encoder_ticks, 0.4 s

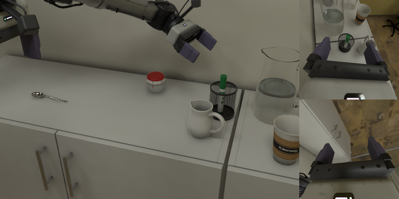R joints 108 20 -103 77 -72 88 -126, 601 -88 369, 0 0 -100, 0 -100 0, 94. L joints 89 -5 117 69 154 59 -105, 735 465 203, 89 -8 -45, -8 -100 0, 94. Torso joints 380. Camera 1129 -443 652, -46 71 -54, 85 53 -2
3281,2278,874,2920,1231,3046,617,94,3058,1994,3379,2829,3795,2724,854,94,380

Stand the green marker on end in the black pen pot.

done
